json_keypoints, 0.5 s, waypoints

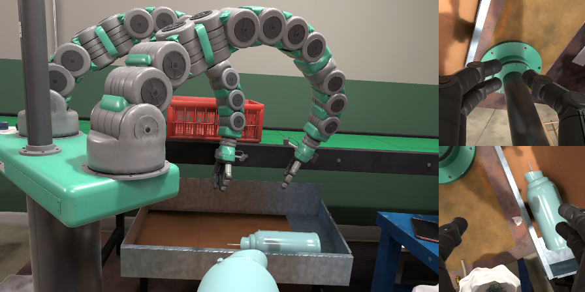R 654 -278 723, -13 39 -91, 92 39 4, 103, tips 0 -60 146, 12 59 147, -12 59 147. L 506 -96 678, -25 -8 -97, -42 -89 18, 22, tips 0 20 146, 12 -19 146, -12 -19 146. Camera -316 -799 1061, 73 64 -21, 67 -74 6
{"right": {"points": [670.0, -324.3, 832.2, 598.0, -301.9, 720.5, 710.7, -253.8, 724.8], "thumb": [0.0, -60.5, 145.8], "index": [11.5, 59.2, 146.6], "middle": [-11.5, 59.3, 146.6]}, "left": {"points": [536.0, -86.5, 793.6, 497.4, -114.5, 681.4, 515.2, -76.7, 673.9], "thumb": [0.0, 20.5, 145.8], "index": [11.5, -19.0, 146.4], "middle": [-11.5, -19.0, 146.4]}}

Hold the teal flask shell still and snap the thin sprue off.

{"right": {"points": [730.0, -263.1, 671.4, 684.5, -269.0, 544.6, 777.3, -191.7, 567.3], "thumb": [0.0, -60.1, 145.2], "index": [11.5, 59.9, 146.1], "middle": [-11.5, 59.9, 146.1]}, "left": {"points": [581.2, -98.3, 616.2, 573.6, -95.4, 494.6, 579.0, -53.9, 502.7], "thumb": [0.0, 20.8, 145.3], "index": [11.5, -18.5, 146.7], "middle": [-11.5, -18.5, 146.7]}}
